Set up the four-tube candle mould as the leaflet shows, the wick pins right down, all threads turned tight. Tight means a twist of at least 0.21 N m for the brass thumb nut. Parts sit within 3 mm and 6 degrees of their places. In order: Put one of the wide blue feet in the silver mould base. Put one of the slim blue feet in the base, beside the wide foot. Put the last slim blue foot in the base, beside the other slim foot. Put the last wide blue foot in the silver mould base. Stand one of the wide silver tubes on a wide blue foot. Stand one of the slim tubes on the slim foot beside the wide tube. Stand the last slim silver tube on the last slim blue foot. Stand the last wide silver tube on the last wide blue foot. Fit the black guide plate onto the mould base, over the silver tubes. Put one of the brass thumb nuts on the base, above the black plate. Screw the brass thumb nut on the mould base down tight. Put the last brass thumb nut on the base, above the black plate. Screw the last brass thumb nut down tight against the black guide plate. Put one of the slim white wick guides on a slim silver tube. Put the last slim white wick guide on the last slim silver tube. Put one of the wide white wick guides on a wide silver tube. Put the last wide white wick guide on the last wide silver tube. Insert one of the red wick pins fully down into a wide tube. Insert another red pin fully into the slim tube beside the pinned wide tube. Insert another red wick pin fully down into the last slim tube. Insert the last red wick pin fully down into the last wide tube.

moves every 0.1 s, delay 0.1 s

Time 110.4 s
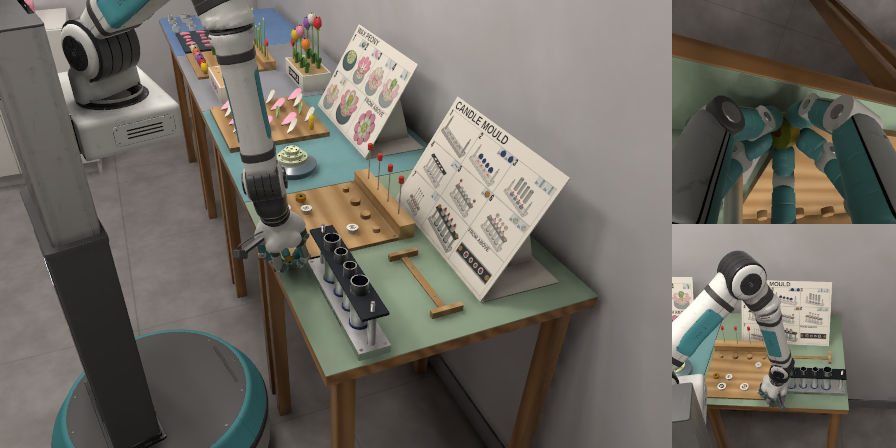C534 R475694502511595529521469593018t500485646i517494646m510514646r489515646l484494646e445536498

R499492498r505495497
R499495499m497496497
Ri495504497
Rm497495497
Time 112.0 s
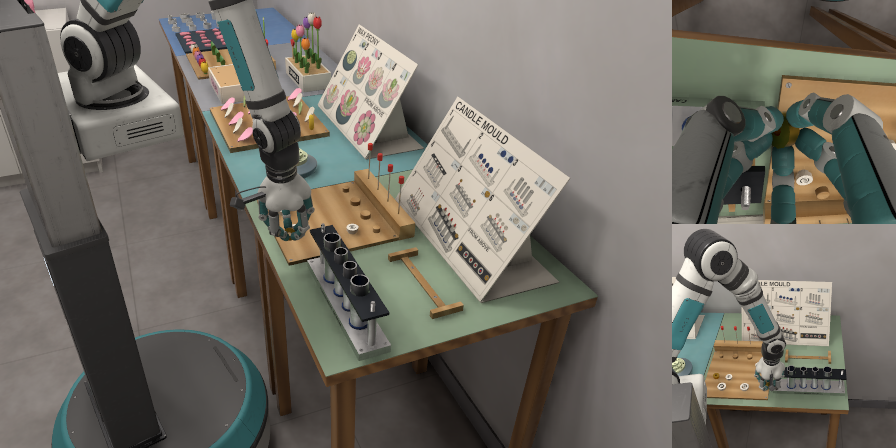C534 R476675504502599514546487588017t500485646i517494646m510513646r489514646l484494646e437521512

R511487519490514507500l502501499
R513494521490515506500t500501499
R514501522490515505500r506496497
R513507522489515505500
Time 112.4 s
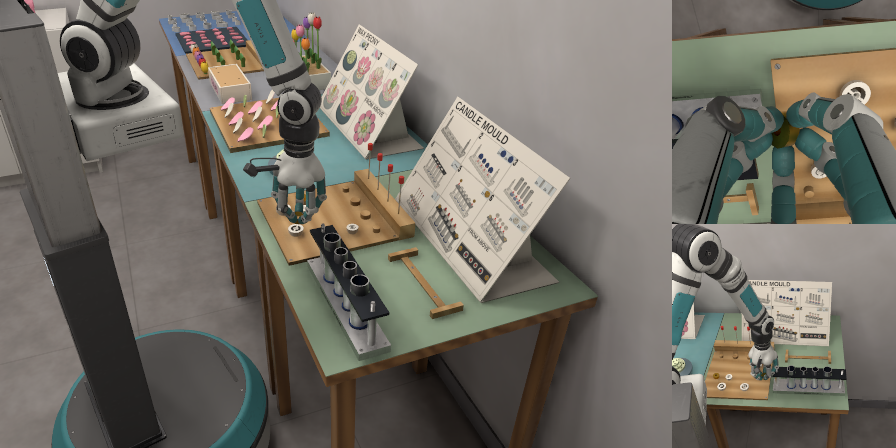C534 R482671511494600499564505577017t500485646i517494646m510513646r489514646l484494646e438518523

R512511522489515504500
R512513521489515503500
R511515519489515503500
R510517518489515503500
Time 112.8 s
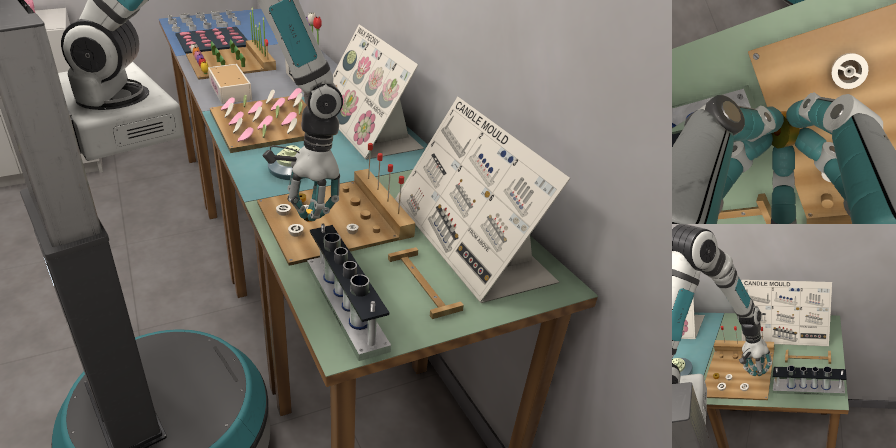C534 R487676520486598485578521559017t500485645i517494646m510513646r489514646l484494646e446524532

R510518517488515502500
R510519517488514501500
R509520516489511501500
R508521514492508500500
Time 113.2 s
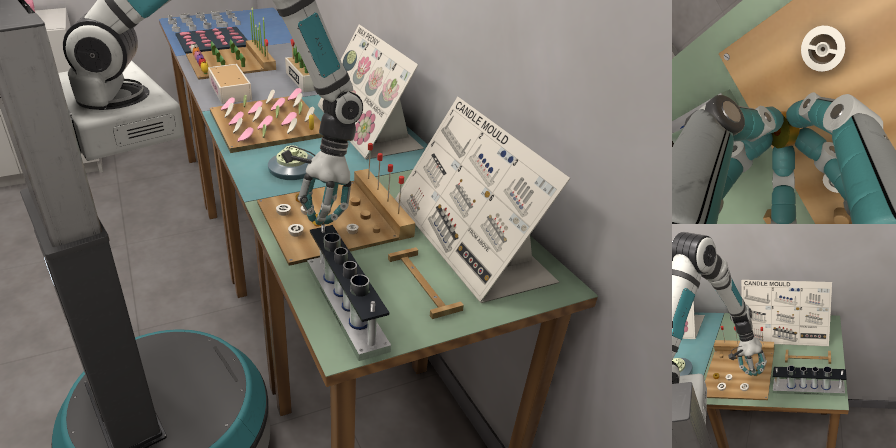C534 R492684528478593471587532537017t500485645i517494646m510513646r489514646l484494646e456535541

R505518510496505500500
R503513506
R501506502
R499502500
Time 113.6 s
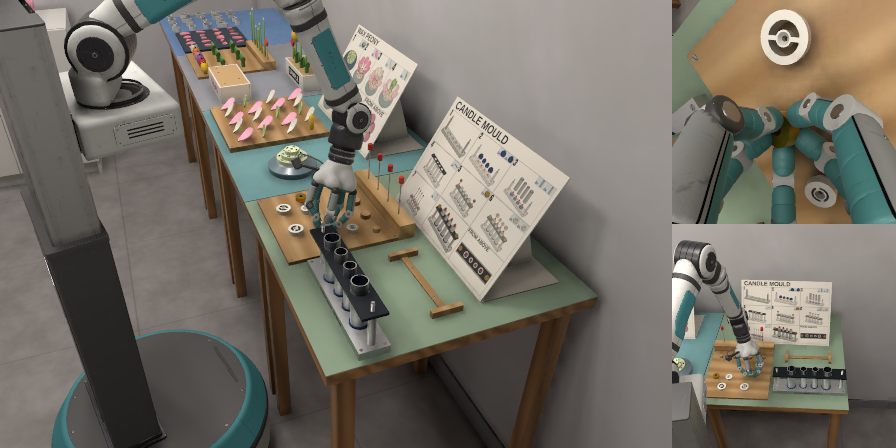C534 R494691531475591467589535529017t500485645i517494646m510513646r489514646l484494646e462544546

hold
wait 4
R500499499
Ri495505497
hold
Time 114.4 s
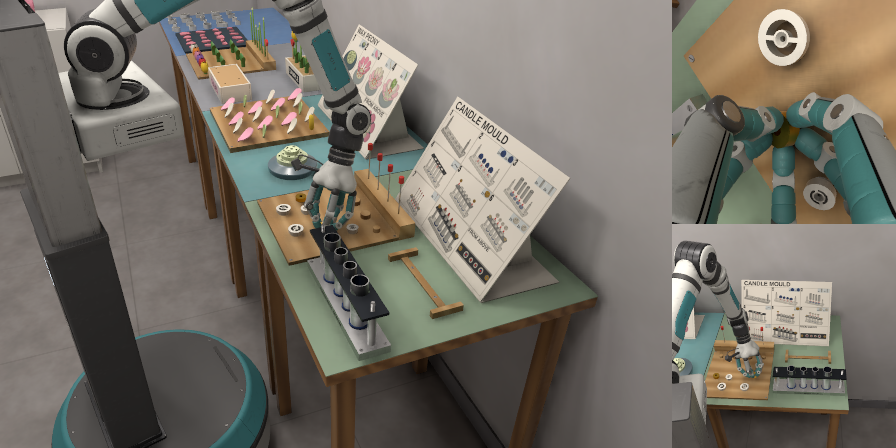C534 R494692531475591468589534530017t500485645i517494646m510513646r489514646l484494646e462544546

hold
R499502500
R499504500
R499504500
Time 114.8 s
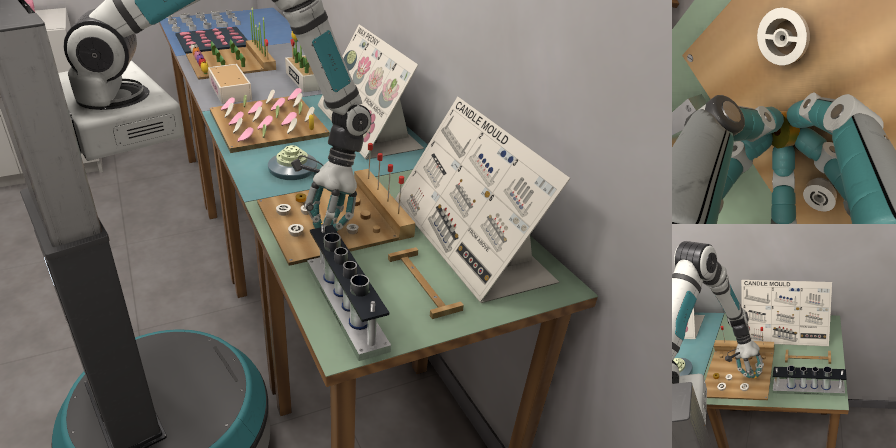C534 R494693531475591468589535530017t500485645i517494646m510513646r489514646l484494646e462545546

R499503500i495504497
R499502500
R499501499
hold
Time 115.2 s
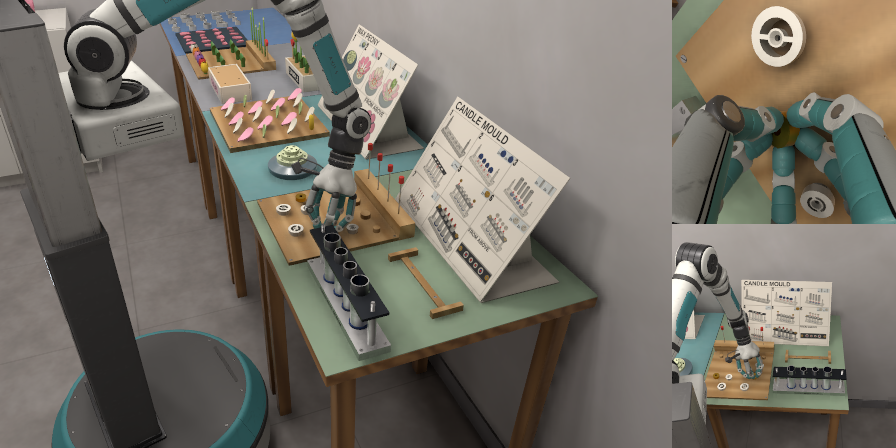C534 R494694531475591468589534530017t500485645i517494646m510513646r489514646l484494646e463546546

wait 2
Rt501500500i497502498m498498498r503498498l501501499
Ri499500500m500499500r500499500l500501500
Rt500499500i501500500m500501500r500501500l499500500
Rt500499500i501500500m501501500r500501500
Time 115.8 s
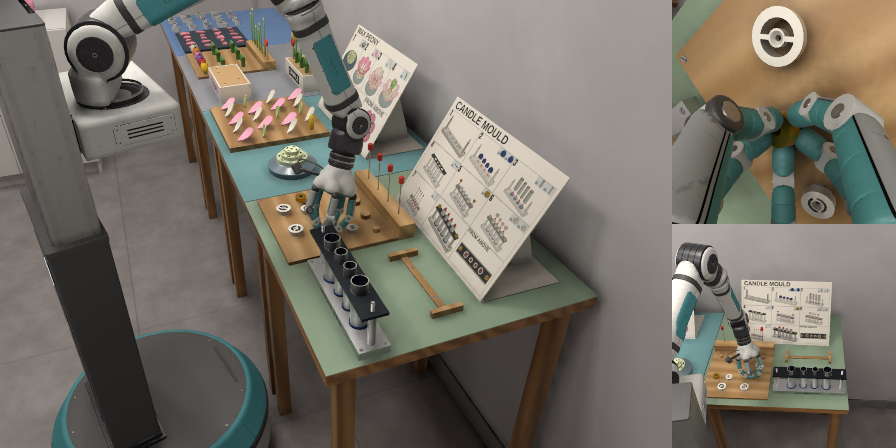C534 R494694531475591468589534530017t500485645i518493646m510513645r489514646l484494646e463546546

Rt500498500i501500500r500501500l498499500
Ri502500500m501501500r499501500l498499500
Rt500494500i505499500m503504500r497505500l495498500
Rt500490501i508498500m505507501r494509500l491498501
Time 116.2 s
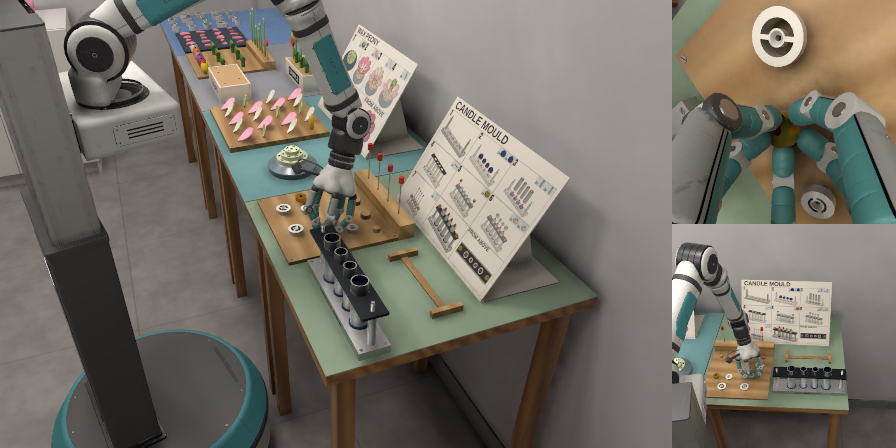C534 R494694531475591468589534530020t500483645i519493647m511515646r488515646l483493646e463546546

Rt500490501m505507501r495507501
Rm504506501r497504501
Rm504506501
R500500500m505507502l498500500
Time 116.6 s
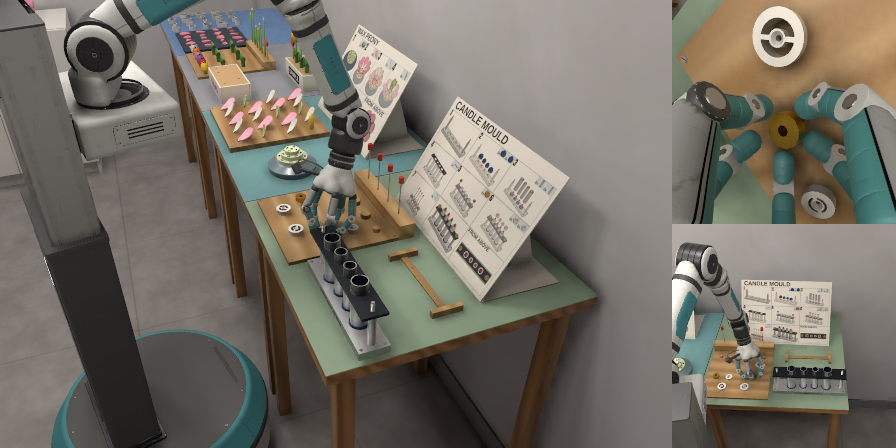C534 R494694531475591468589534530036t500473646i526491647m514519645r483523647l475491647e463546546

Rt500499500m505507502
Rm505507503
Rm505508503
Rm505508503
R500499501m506509503
Rm506509504
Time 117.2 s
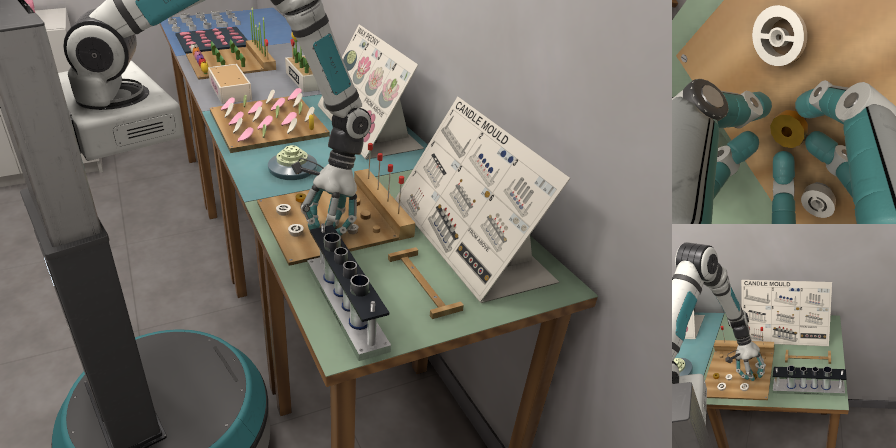C534 R494694531475591468589534530039t500471646i527491647m515520645r483523647l473491647e463546546

R500499501
Rm505508504
R500499501
R500498501
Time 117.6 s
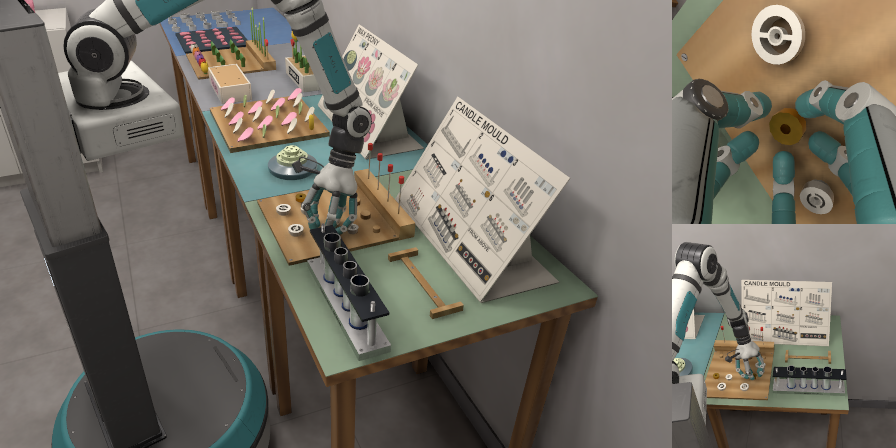C534 R495693532475591468589534530041t500471646i527491647m517523646r483523647l473491647e463546546

R499497500m505507503
R499496500
R499494499
R499492499m502503501
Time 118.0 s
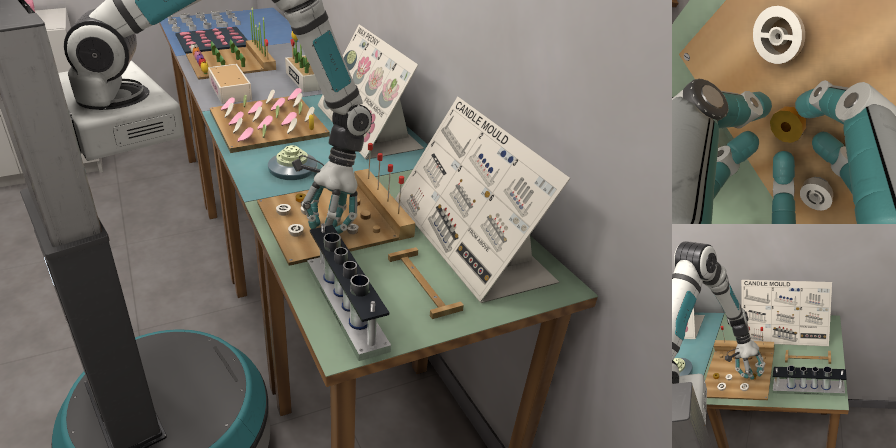C534 R495692532475591468589534530044t500471646i527491647m519527648r483523647l473491647e462545546

R499492499503495500500m498497499
R498493499509485500500m496494498
R498494498513478500500
R498495498514476500500
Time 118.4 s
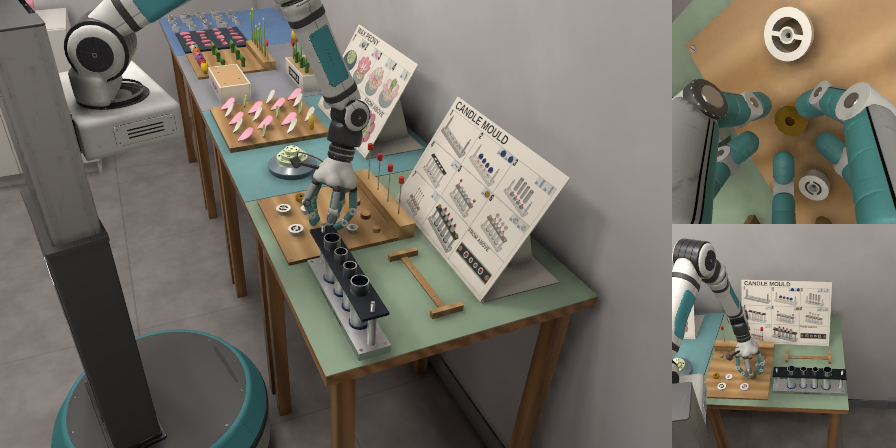C534 R495689532478593471585532541044t500471646i527491647m519527648r483523647l473491647e460541545

R498496498513475499500m499498499
R498498499512475498500
R498501499512475498500
R498503498511474497500
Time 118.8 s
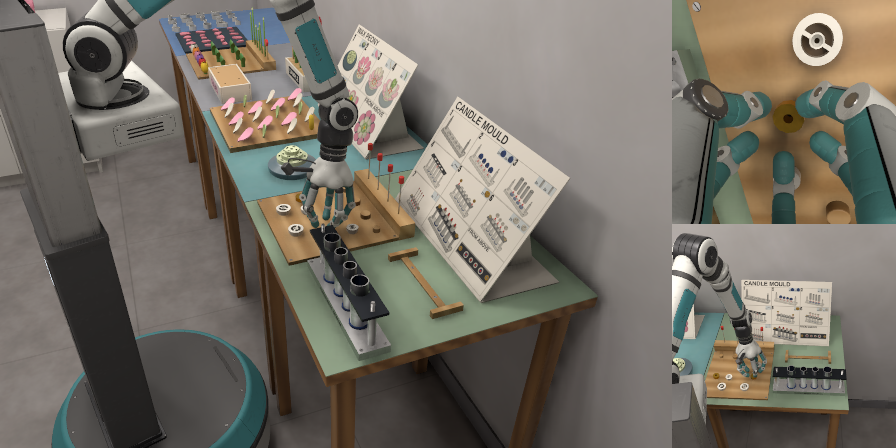C534 R494688531488598484564520574041t500471646i527491647m517524647r483523647l473491647e457535540

R499504498510475496500
R498504499509477495500
R498504499508480496500
R499502499504488497500
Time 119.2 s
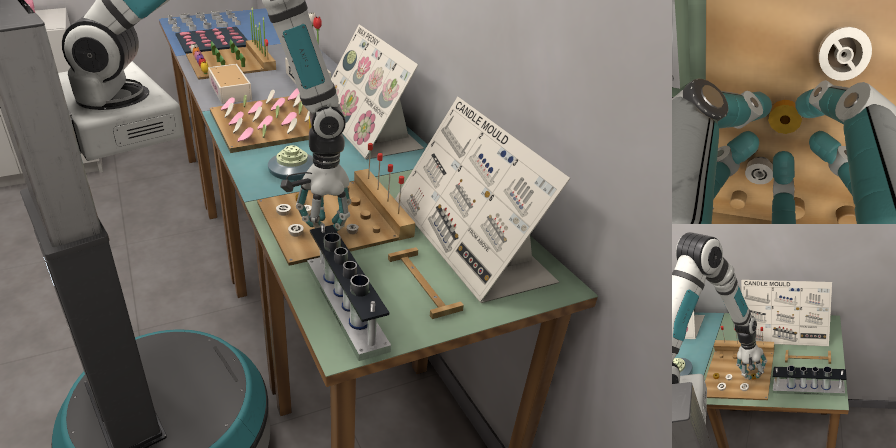C534 R494690531498600496534504594041t500471646i527491647m517523647r483523647l473491647e455534535

R499501499
R499500500500499500500
hold
hold
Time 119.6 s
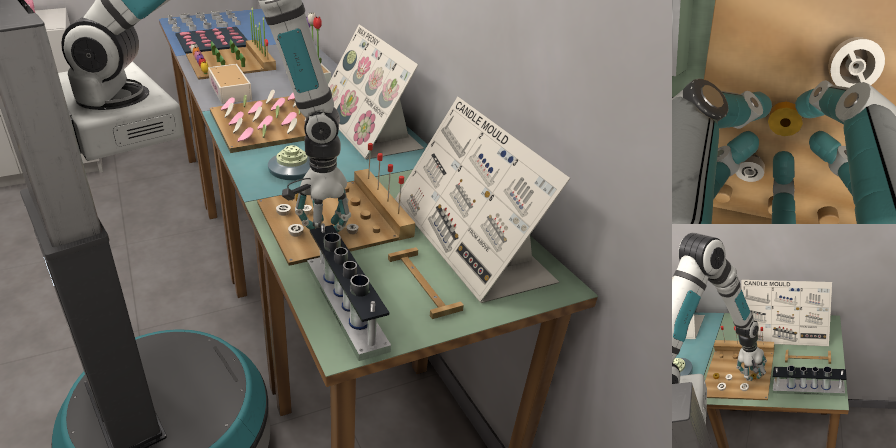C534 R494691531500600500523500597041t500471646i527491647m517523647r483523647l473491647e456534534

hold
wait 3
R498504500t500502500i498501500m498498500r502498500l503501500
R497509500501500500500t500504500i495502500m497496500r504496500l505501500
R498509500t500504500m497496500r504495500
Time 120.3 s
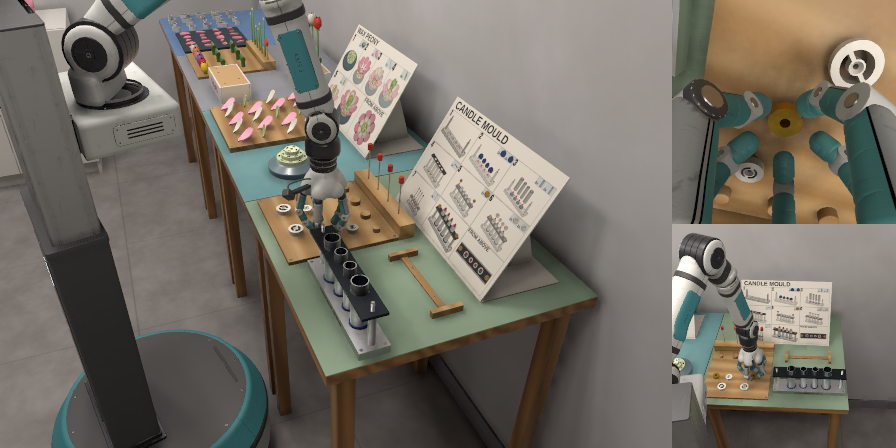C534 R494692531500600500523500597041t500472646i527491647m517523647r483523647l473491647e456535534

R499506499t500504501i495502500m497495500r504495500l505502500
R499503499t500504501i495502500m497495500r503495500l505502500
Rt500505500i495502500m497495500r503495500l505502500
Rt500506500i495502500m496495500r504495500l506502500
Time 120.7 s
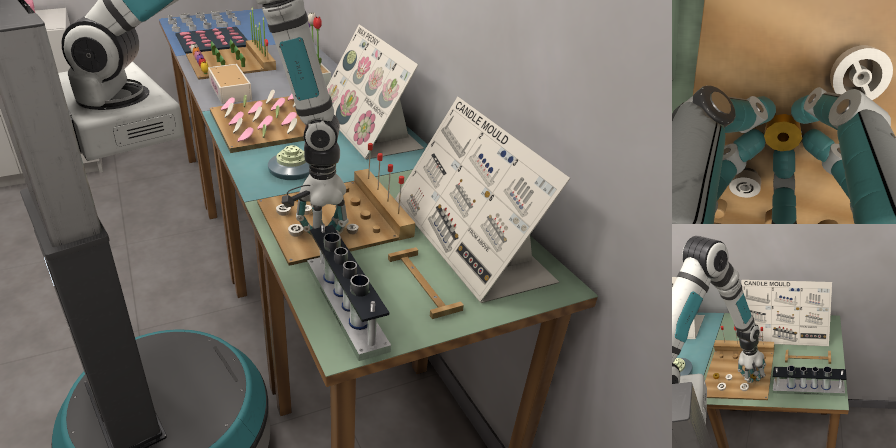C534 R494695531500600501523500597029t500477647i521493647m513518647r488517647l479493647e458537533

Rt500506499i494502499m498497499r504495499l501500499
Rt500503499i496501498m497497498r503496498l504501498
Rt500505496i491503495m494493495r505492494l509503495
Rt500508495i488504493m492489493r508488492l514505493
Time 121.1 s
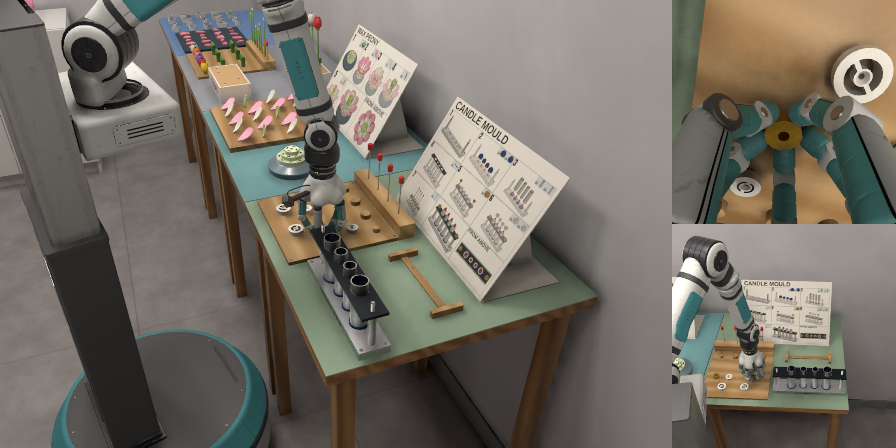C534 R494695531500600501523500597023t500480648i518494648m512516648r489515648l480493647e458537533

R499498500t500509495i487504493m492489493r508488492l514505493
R499491500r508489493l513505493
R499482499
R500471495500497500500l512506493
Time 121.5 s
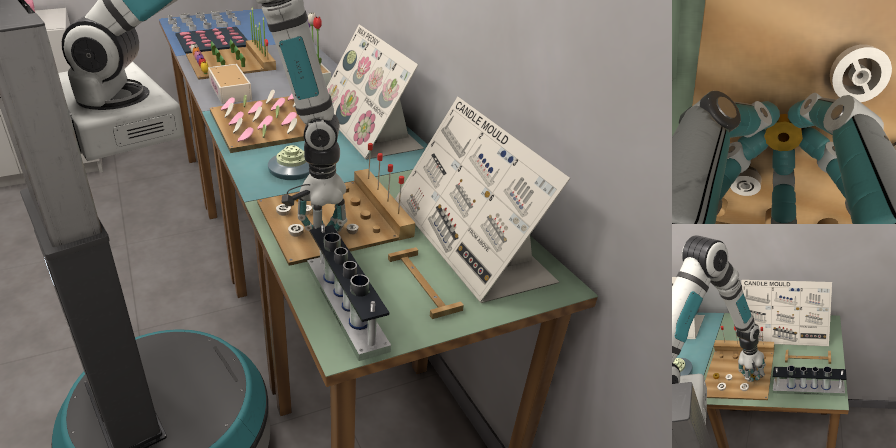C534 R494694531500600500523500597022t500481646i518494647m512515647r489514647l482493647e457536533

R502462489500493500500
R505458478500488500500
R507459469500485500500
R510464461500484500500
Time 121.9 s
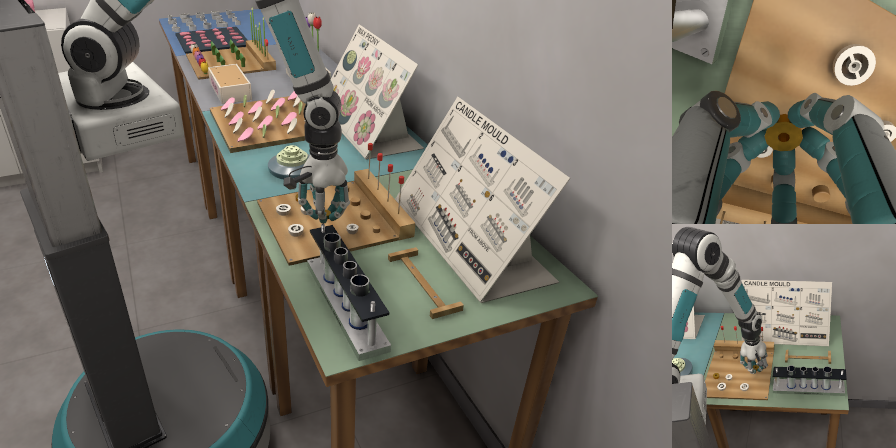C534 R495679526500600500513500599022t500481646i518494647m512515647r490515647l482494647e448526531

R512470456500484500500
R512477452500484500500
R512482450499484500500
R513486449499484500500
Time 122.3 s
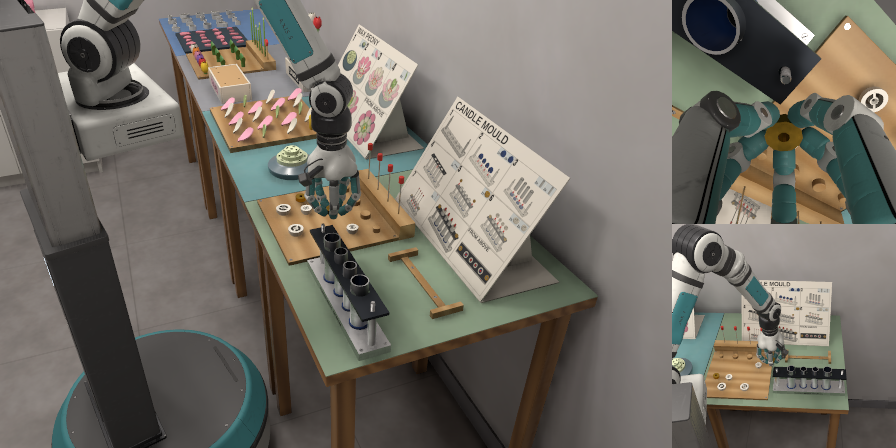C534 R500666508500600501489499599022t500481646i518494647m512515647r490515647l482494647e441521523

R513489448499484500500
R513492448500484500500
R513495448500484500500
R513497448499484500500
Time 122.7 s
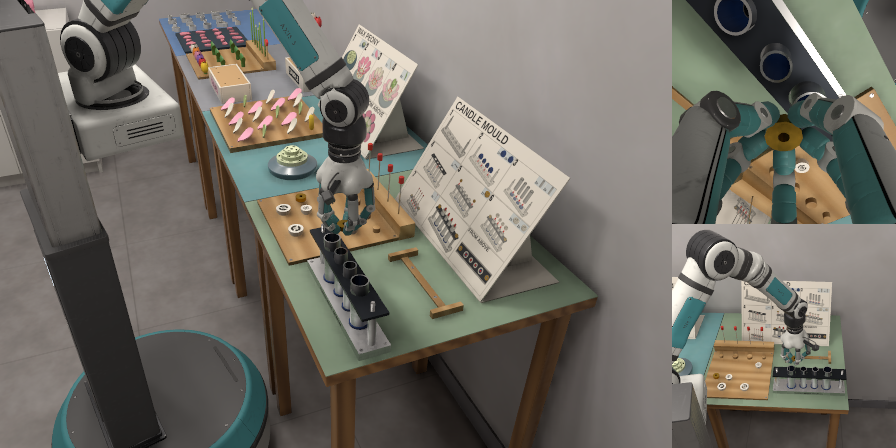C534 R506661485500600501466499594022t500481646i518494647m512515647r490515647l482494647e442525513

R513499448499484500500
R513501448499484500500
R513504449500484499500
R512506453500489499500
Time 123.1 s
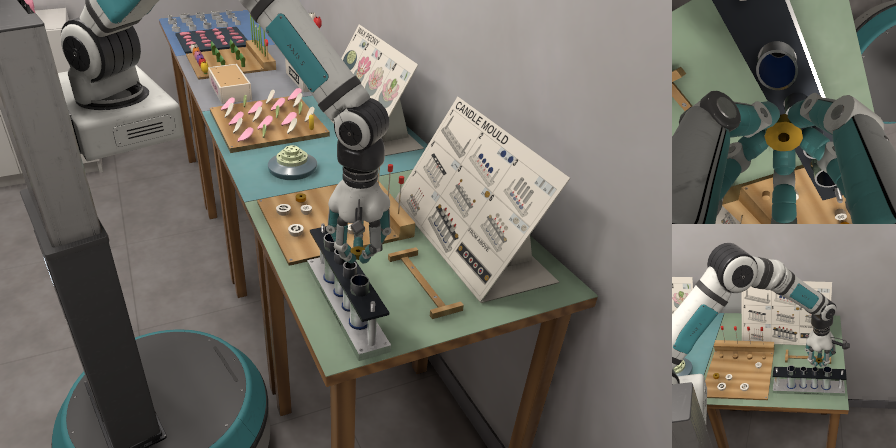C534 R512661462499600501444499583022t500481646i518494647m512515647r490515647l482494647e445533502

R510507459499494500500
R507508471
R503508483i487503493m491490493l511506494
R501505493
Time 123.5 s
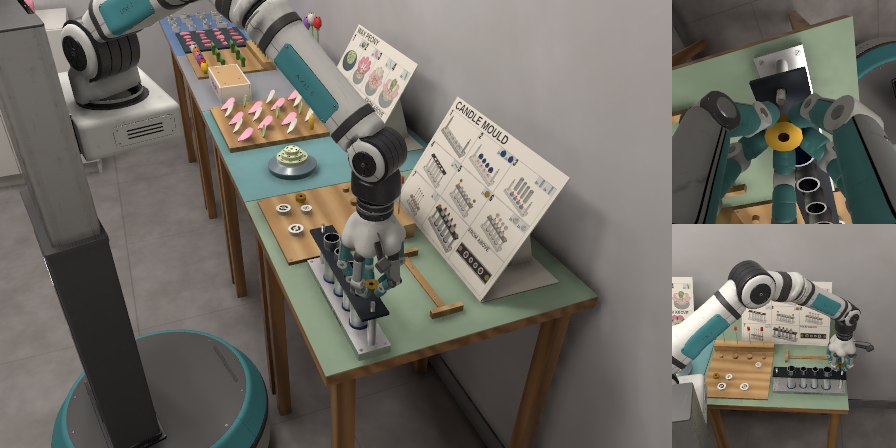C534 R516665444499600501435499576022t500481646i518494647m512515647r490515647l482494647e448545493

hold
hold
hold
hold
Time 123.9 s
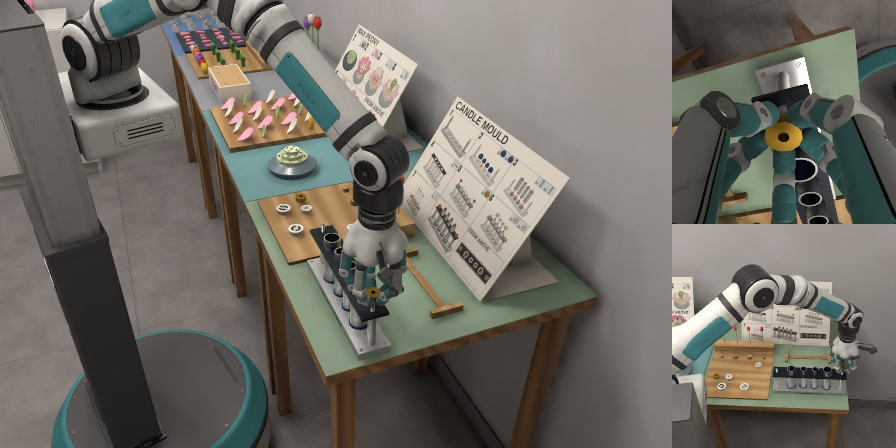C534 R517666442499600500435499576022t500481646i518494647m512515647r490515647l482494647e449546492

hold
R499501500500500499500
R499504500
R498505500
R499503500
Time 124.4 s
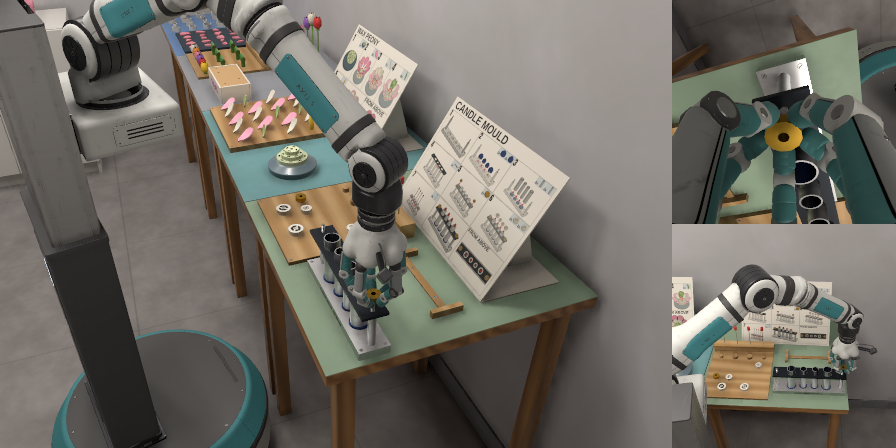C534 R517667442500600500435500576022t500481646i518494647m512515647r490515647l482494647e449547491

R499502501
R499502501
hold
hold
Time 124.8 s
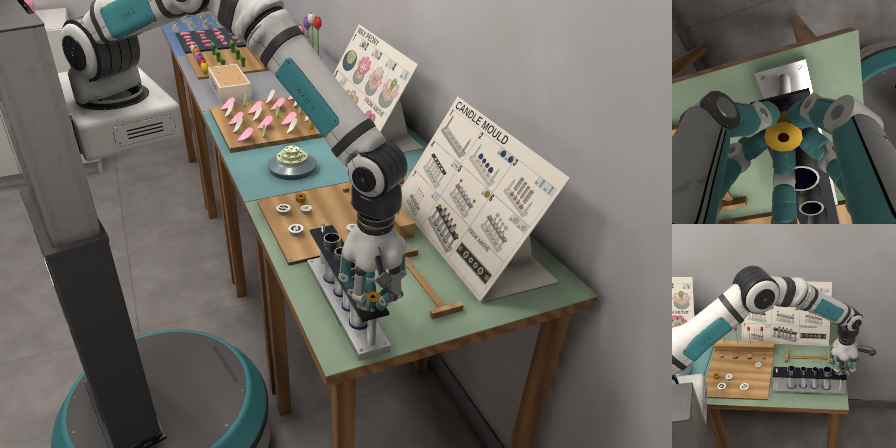C534 R517669442500600500435500576022t500481646i518494647m511515647r489515647l482494647e449548491

hold
R499502500
R499505500
R499505501
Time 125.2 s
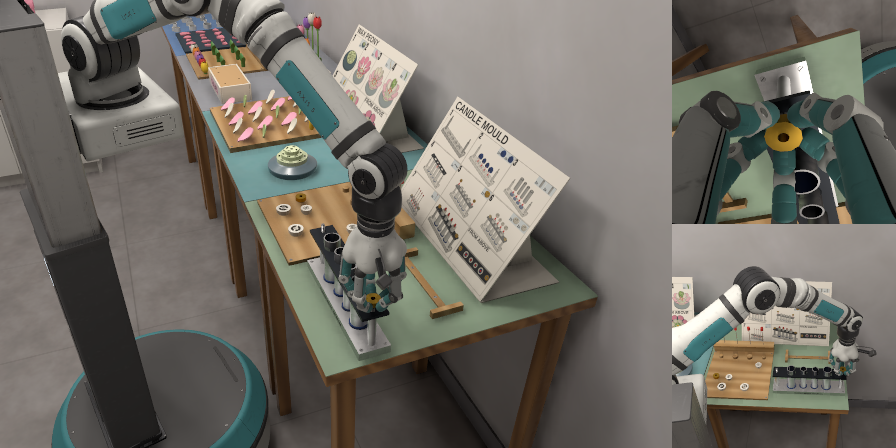C534 R517670442500600500435500576022t500481646i518494647m511515647r489515647l482494647e449548491

R499503501500504500500
R499501501500522500500
R500499500500542500500
R499499500500551500500
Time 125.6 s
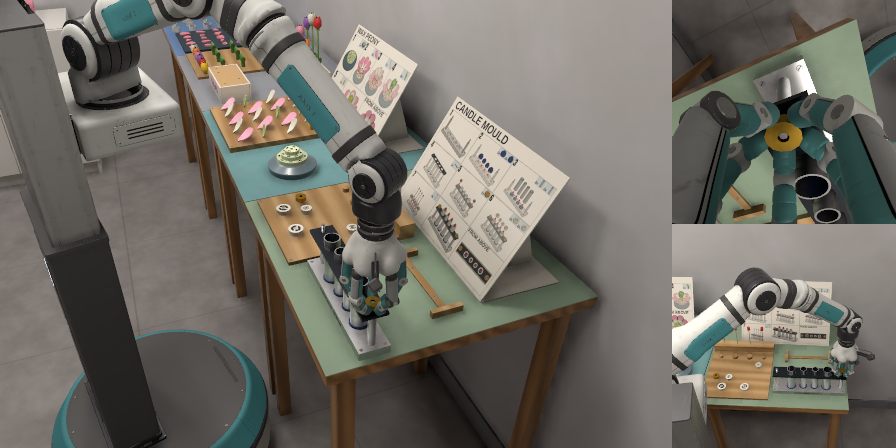C534 R517672442500600500453500589022t500481646i517494647m512515647r490515647l481494647e450549491

R499499500500553500500
R499499500500553500500
R499499500500553500500t500508496i488504493r507488492
R499499500500553500500
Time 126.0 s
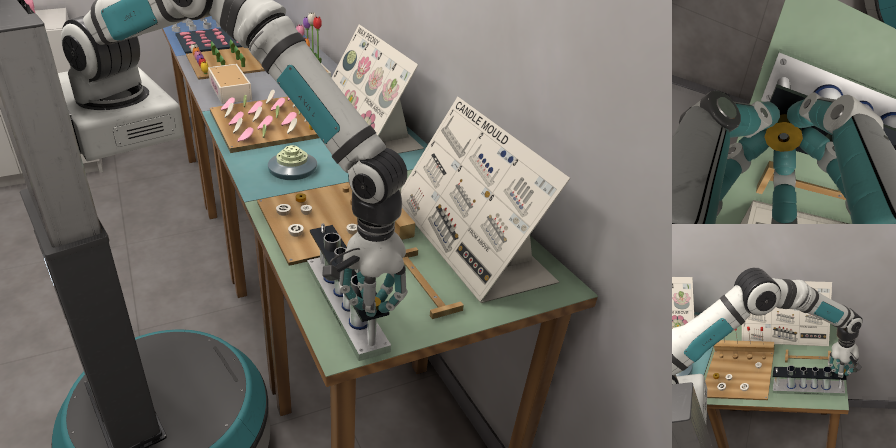C534 R517672442500600500530500595022t500481646i517494647m512515647r490515647l481494647e450549491

R499499500500553500500
R499499500500553500500
R499499500500554500500
R499499500500554500500
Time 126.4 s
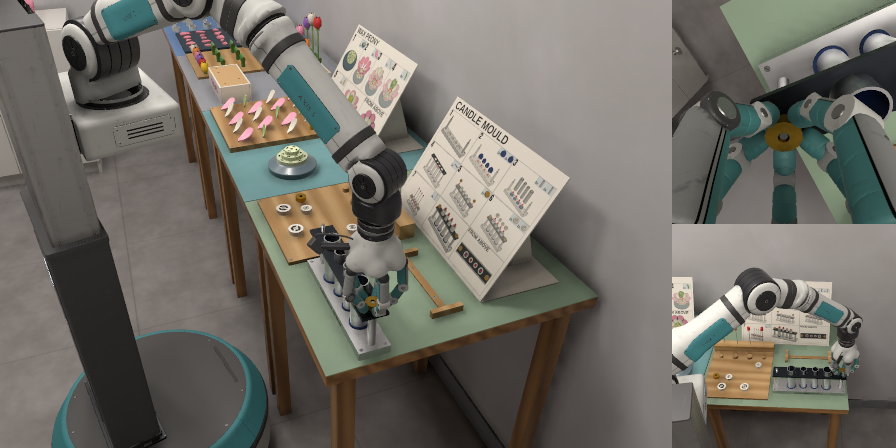C534 R517672442500600500589500545022t500481646i518494646m512515647r490515647l482494647e450549491

R499499500500553500500
R499499500500553500500
R499498501500553500500
R499498501500553500500
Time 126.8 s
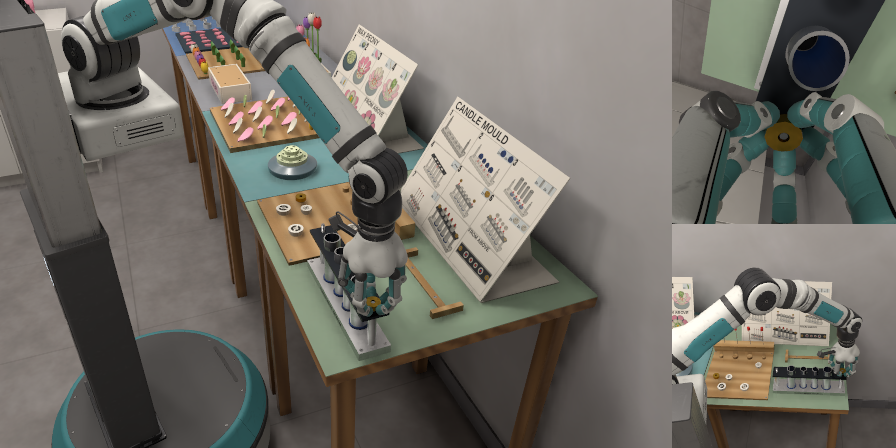C534 R517672442500600500595500467022t500481646i518494646m512515647r490515647l482494647e450549491

R499499500500553500500
R499498500500553500500
R499498501500553500500
R499499501500553500500
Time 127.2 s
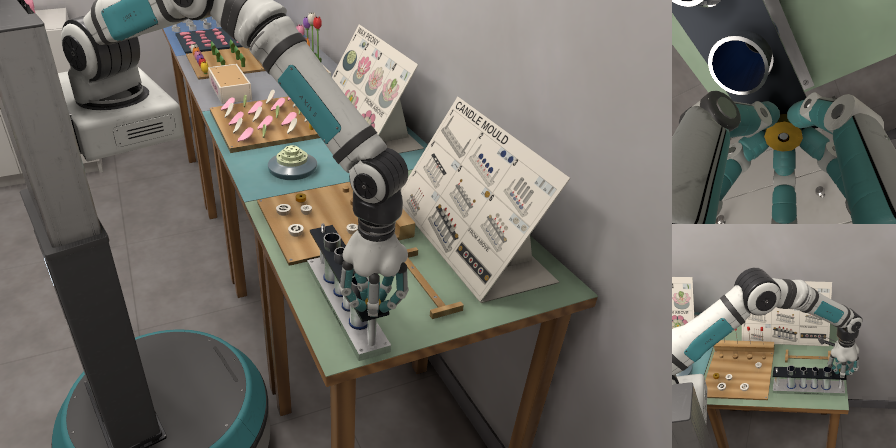C534 R517672442500600500543500410022t500481646i518494646m512515647r490515647l482494647e450549491

R499498501500554500500
R499498501500554500500
R499498500500553500500
R499498500500553500500
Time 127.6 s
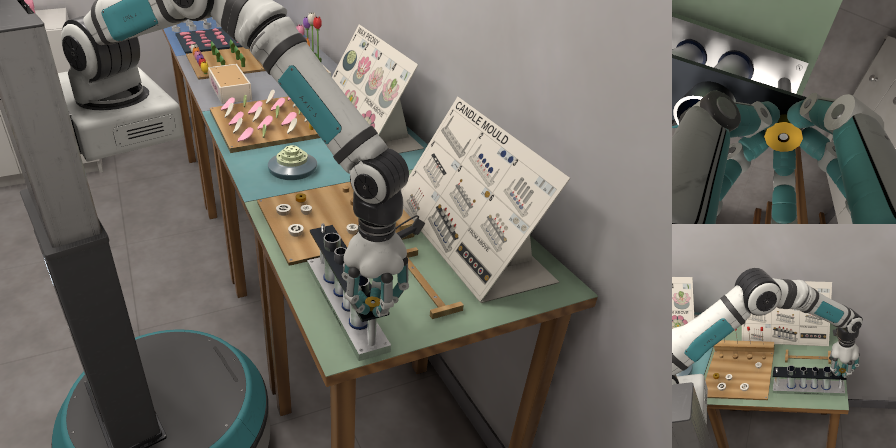C534 R517672442499600500465500406022t500481646i518494646m512515647r490515647l482494647e450550491

R499498501499553499500i488505493m490490493r506487493
R499498501499553499500
R499498501500553500500
R499498500500553500500
